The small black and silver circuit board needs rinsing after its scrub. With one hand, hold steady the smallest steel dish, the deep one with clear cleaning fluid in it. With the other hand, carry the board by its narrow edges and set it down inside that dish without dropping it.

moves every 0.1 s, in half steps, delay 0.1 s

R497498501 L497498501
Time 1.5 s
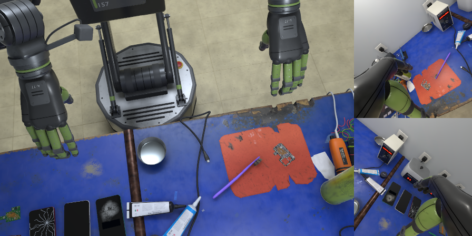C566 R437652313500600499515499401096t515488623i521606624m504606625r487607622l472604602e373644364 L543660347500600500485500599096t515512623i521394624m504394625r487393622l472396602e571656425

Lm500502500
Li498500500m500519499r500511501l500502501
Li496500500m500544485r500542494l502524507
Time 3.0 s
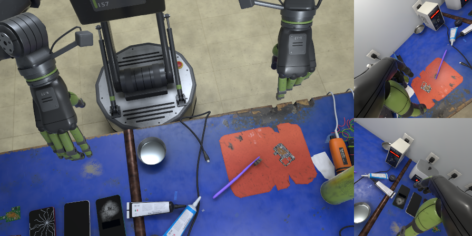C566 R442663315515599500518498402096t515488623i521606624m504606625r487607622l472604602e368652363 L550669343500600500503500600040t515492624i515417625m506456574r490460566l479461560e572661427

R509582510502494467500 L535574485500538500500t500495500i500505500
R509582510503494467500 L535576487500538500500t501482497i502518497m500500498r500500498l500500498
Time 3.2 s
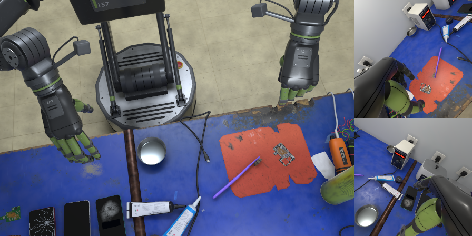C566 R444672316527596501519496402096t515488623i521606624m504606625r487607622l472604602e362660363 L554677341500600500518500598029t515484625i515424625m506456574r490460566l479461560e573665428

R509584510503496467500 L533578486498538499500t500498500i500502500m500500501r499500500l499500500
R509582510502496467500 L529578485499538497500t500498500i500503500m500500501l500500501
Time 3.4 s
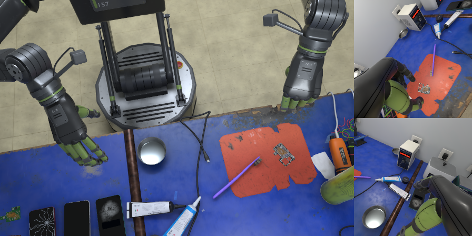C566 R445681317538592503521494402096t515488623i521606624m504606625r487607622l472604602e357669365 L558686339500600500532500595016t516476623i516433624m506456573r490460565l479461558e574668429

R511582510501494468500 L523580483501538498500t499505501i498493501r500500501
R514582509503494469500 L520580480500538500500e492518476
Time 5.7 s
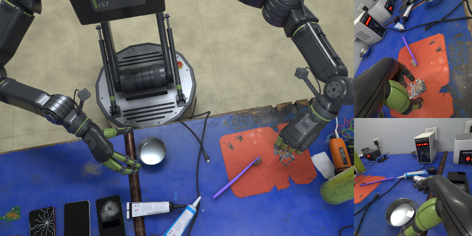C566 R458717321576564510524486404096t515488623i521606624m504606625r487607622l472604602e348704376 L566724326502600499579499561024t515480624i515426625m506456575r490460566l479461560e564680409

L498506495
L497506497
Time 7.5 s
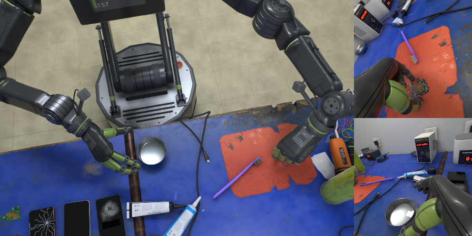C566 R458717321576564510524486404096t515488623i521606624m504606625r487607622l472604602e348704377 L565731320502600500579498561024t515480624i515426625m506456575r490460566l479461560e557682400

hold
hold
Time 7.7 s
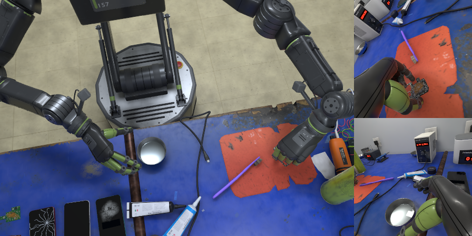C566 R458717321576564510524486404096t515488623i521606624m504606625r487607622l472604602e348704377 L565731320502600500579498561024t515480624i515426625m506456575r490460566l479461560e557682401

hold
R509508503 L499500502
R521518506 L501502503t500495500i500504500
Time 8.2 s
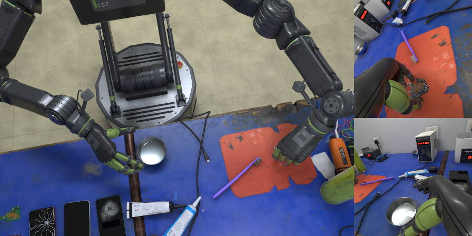C566 R460719322576564510524486404096t515488623i521606624m504606625r487607622l472604602e350705376 L565731320502600500579499561023t515479624i515426625m506456575r490460566l479461560e557682401

R528528506 L501502503500500500500t500496500i500505500
R521522506 Lt500496500
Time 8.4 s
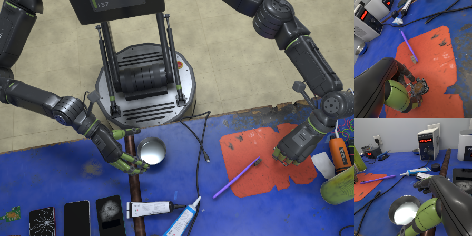C566 R464723322576564510524486404096t515488623i521606624m504606625r487607622l472604602e353708376 L565731320502600500579499561018t515475624i515427625m506456574r490460566l479461560e557682401

R515516506 Lt500496500i500505500
R511510504 L501502504501500498500t500496500i500506500
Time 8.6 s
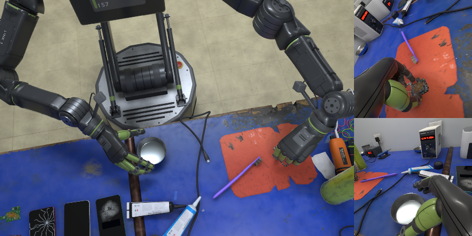C566 R466725323576564510524486404096t515488623i521606624m504606625r487607622l472604602e355710376 L565731320501600499579499561016t515473624i515428626m506456574r490460566l479461560e557682401

R506504502 Lt500496500i500507500
Lt500496500i500508499
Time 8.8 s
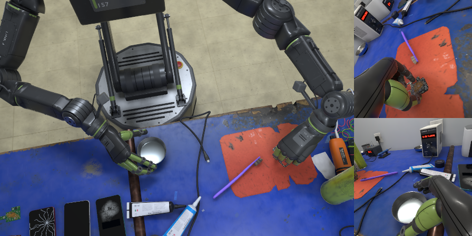C566 R468727323576564510524486404096t515488623i521606624m504606625r487607622l472604602e357711376 L565731320501600499580499561013t515470624i515429626m506456574r490460566l479461560e557682401

Lt500496500i501504499
Rt500505501i500495501m500494500r500494500l500496502 Lt500496500
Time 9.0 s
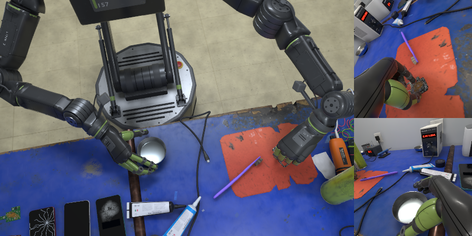C566 R468727323576564510524486404096t515488623i521606624m504606625r487607622l472604602e357711376 L565731320502600499580499560009t515468624i514431626m506456574r490460566l479461560e557682401

Rt500512501i500488501m500488500r500488500l500491505 Lt500496500
Rt500512501i500486501m500488500r500488500l500493504 Lt500496500i500502500
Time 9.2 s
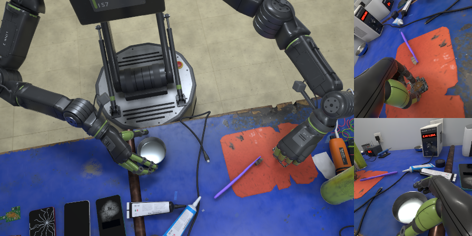C566 R468727323576564510524486404096t515489623i521604625m504605625r488605622l472603603e357711376 L565731320502600499580499561008t515466625i515430626m506456575r490460566l479461560e557682401

Rt500504500i500498500m500501500r500494500 Lt500495500
Rt500507501i500498500m500499500r500495500l501495502 Lt500495500
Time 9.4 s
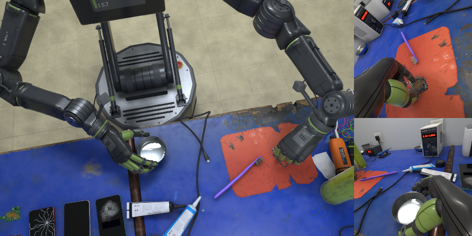C566 R468727323576564510524486404081t515499624i521594626m504596625r488595622l472597606e357711376 L565731320502600499580499561006t515464625i515430626m506456575r490460566l479461560e557682401

Rt500513501i500495500m500496500 Lt500495499
Rt500517501i500491501m500493500r500497500l500497501 Lt501494498i501510498m500500499l500500499
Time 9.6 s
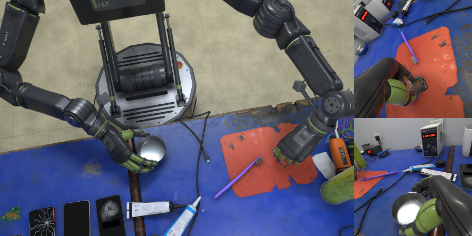C566 R468727323576564510524486404081t515500625i521594626m504598625r488593622l472594607e357711376 L565731320502600499580499561004t515462625i515430626m506456575r490460566l479461560e557682401

Rm500493500 Lt501488496i502516496m500500497r500500497l500500497
Rt500513500m500491500r500498500 Lt502484494i503520495l501500497
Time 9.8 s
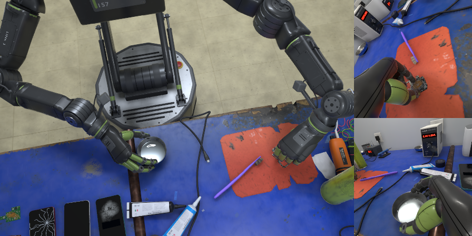C566 R468727323576564510524486404073t515505625i521588626m504598625r488591622l473591609e357711376 L565731320502600499579499561003t515461625i515431626m506456574r490460566l479461560e557682401

Rt500511500i500498500m501490500 Lm500500497r500500497
Rr500497500 Lm500500497r500500497l501499498
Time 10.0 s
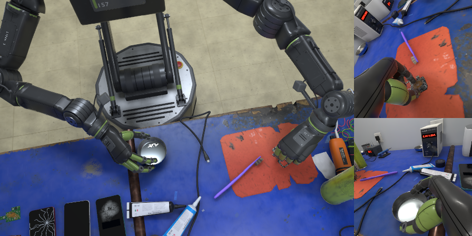C566 R468727323576564510524486404071t516506625i521585627m503598625r487591622l473589609e357711376 L565731320502600499579499561002t515462625i515432626m506456572r490460564l479461557e557682401

Lm500500497l500500498
Lm500500497r500500497l500500498
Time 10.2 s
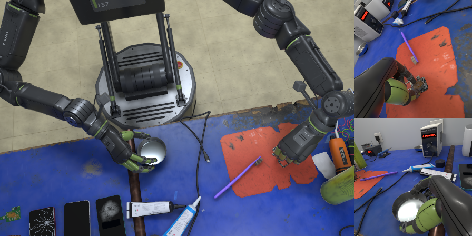C566 R468727323576564510524486404071t516506625i521584627m504598625r487591622l473588609e357711376 L565731320502600499579499561002t515462625i516433626m506456570r490460562l479461556e557682401

Lm500500497r500500497l500500498
hold
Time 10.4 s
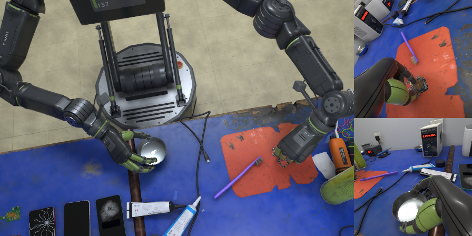C566 R468727323576564510524486404071t516505625i521584627m504598625r487590622l473588609e357711376 L565731320502600499579499561002t515462625i516433626m506456568r490460561l479461555e557682401

Lm500500497r500499498l500499498
hold
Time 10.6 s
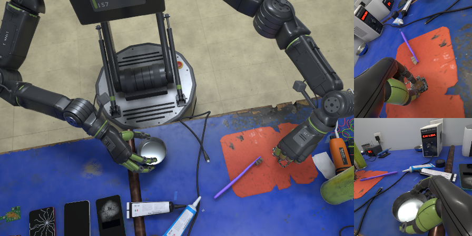C566 R468727323576564510524486404071t516505625i521584627m504598625r487590622l473589609e357711376 L565731320502600499579499561002t515462625i516433626m506456567r490460559l479460554e557682401

Rt498511500 L499496502
L499486502m500499498r500499499l500499499
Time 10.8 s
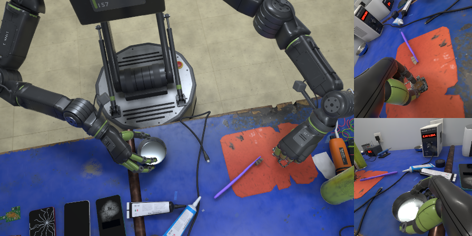C566 R468727323576564510524486404071t516505625i521584627m504598625r487590622l473589609e357711376 L565731320502600499579499561002t515462625i516433626m506456565r490460558l479460552e557682401

L495468502500498500500
L490450503499494502500
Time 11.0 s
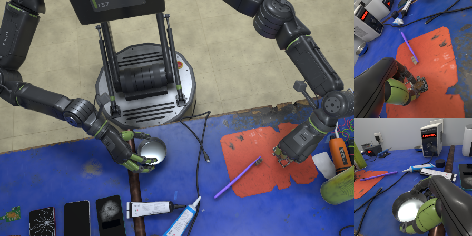C566 R468727323576564510524486404071t515505625i521584627m504598625r487590622l473589609e357711376 L566730320502600500580499561003t515462625i516433626m506456564r490459558l478459552e557682401

L478442503501486504500i502518494r499499499l500499499
L461444503502476507500
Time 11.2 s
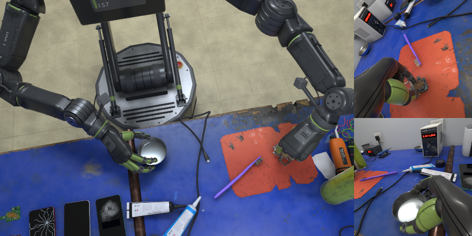C566 R468727323576564510524486404071t515505625i521584627m504598625r487590622l473589609e357711376 L565725321501600500578499562003t515462625i516433626m506455563r490459557l478459552e559680402

L444456503501470509500
L430468504503466510500
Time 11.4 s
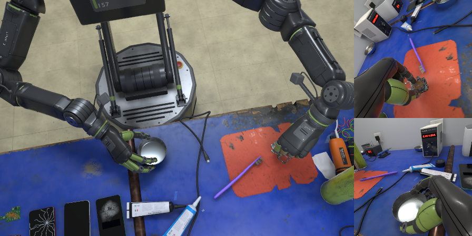C566 R468727323576564510524486404071t515505625i521584627m504598625r487590622l473589609e357711376 L561720321499600500573500569003t515462625i516433626m506455563r490458556l478458551e562679406

L421476505503466510500e523496536
L417482506502466511500
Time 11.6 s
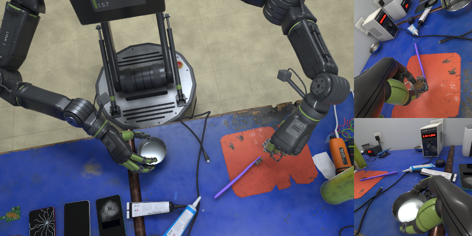C566 R468727323576564510524486404071t515505625i521584627m504598625r487590622l473589609e357711376 L554716321495600501564502577003t515462625i516434626m506455563r490458556l478458551e565680411

L417486506502466513500
L417492506502466511500
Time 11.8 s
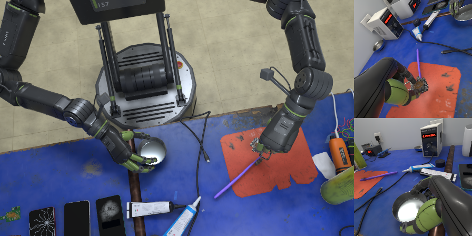C566 R468727323576564510524486404071t515505625i521584627m504598625r487590622l473589609e357711376 L545714321492600501553504585003t515462625i516434626m506455563r490458556l478458551e567679414

L419494506502464511500
L417494506502464511500
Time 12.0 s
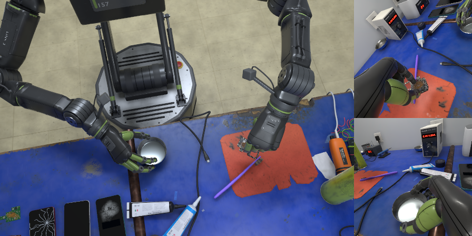C566 R468727323576564510524486404071t515505625i521584627m504598625r487590622l473589609e357711376 L536714322487599501542505591003t515462625i516434626m506455563r490458556l478458551e568679416

L417496506502466511500
L417498506502466511500e494490487
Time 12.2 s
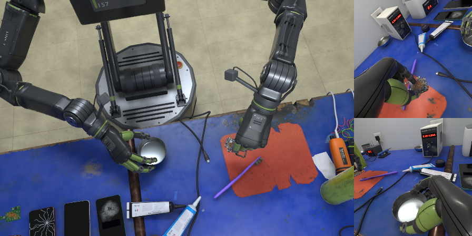C566 R468727323576564510524486404071t515505625i521584627m504598625r487590622l473589609e357711376 L527713322483599499529506596003t515463625i515434626m506455563r490458556l478458551e568679416

L419500506502466511500e489492479
L419500506502466511500
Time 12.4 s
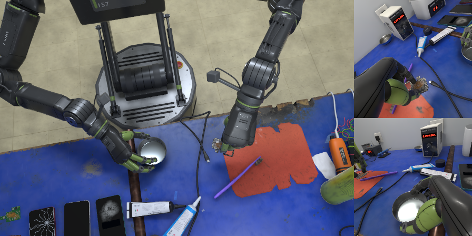C566 R468727323576564510524486404071t515505625i521584627m504598625r487590622l473590609e357711376 L518713323479598498517506598003t515463625i515434626m506455563r490458556l478458551e568678415

L419504506502464511500
L417504506503464510500
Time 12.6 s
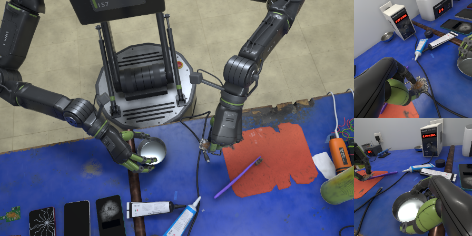C566 R468727323576564510524486404071t515505625i521584627m504598625r487590622l473590609e357711376 L509714323476597496504505600003t515463625i515434626m506455563r490458556l478458551e566678412

L419504506503466510500
L419504506502466511500
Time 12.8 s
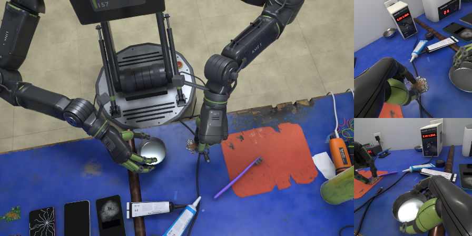C566 R468727323576564510524486404071t515505625i521584627m504598625r487590622l473590609e357711376 L500714324473596493490504599003t515463625i515434626m506455563r490458556l478458551e563679408

L419508506502466511500e453506447
L419508506503466510500
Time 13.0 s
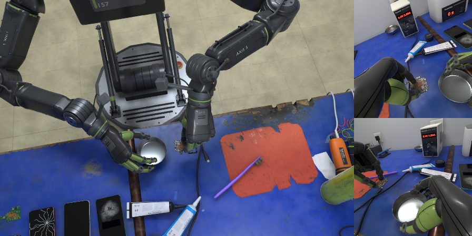C566 R468727323576564510524486404071t515505625i521584627m504598625r487590622l473590609e357711376 L492715324470595491478503598003t515463625i515434626m506455563r490458556l478458551e559680403

L425508507502472507500
L432510505502480507500
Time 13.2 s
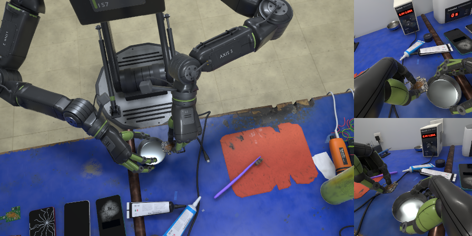C566 R468727323576564510524486404071t515505625i521584627m504598625r487590622l473590609e357711376 L483716325468594488466501594003t515463625i515434626m506455563r490458556l478458551e554681397

L443510505501488504500
L456508503
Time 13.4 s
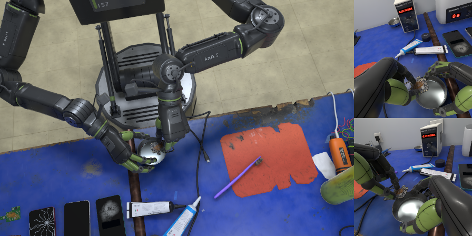C566 R468727323576564510524486404071t515505625i521584627m504598625r487590622l473590609e357711376 L475718325466593486458499591003t515463625i515434626m506455563r490458556l478458551e548682392

L475504504
hold
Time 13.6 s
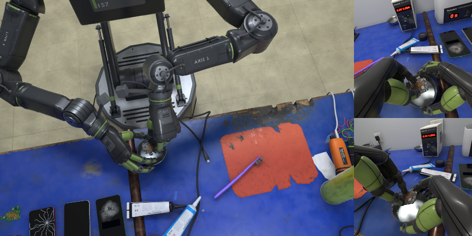C566 R468727323576564510524486404071t515505625i521584627m504598625r487590622l473590609e357711376 L470719325466593485456499590003t515463625i515434626m506455563r490458556l478458551e544683390

hold
hold
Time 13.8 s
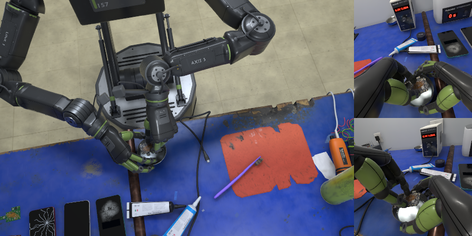C566 R468727323576564510524486404071t515505625i521584627m504598625r487590622l473590609e357711376 L469719325466593485456499590003t515463625i515434626m506455563r490458556l478458551e544684389

L499496502
L498498499
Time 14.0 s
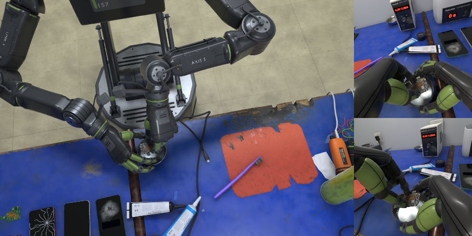C566 R468727323576564510524486404071t515505625i521584627m504598625r487590622l473590609e357711376 L469719325466593485456499590003t515463625i515434626m506455563r490458556l478458551e544684389

L496500499
L497504497
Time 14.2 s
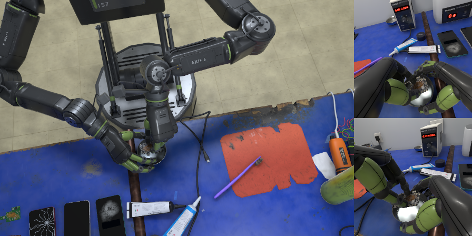C566 R468727323576564510524486404071t515505625i521584627m504598625r487590622l473590609e357711376 L469719325466593485457499590003t515463625i515434626m506455563r490458556l478458551e543684389

L499504497
L498506499
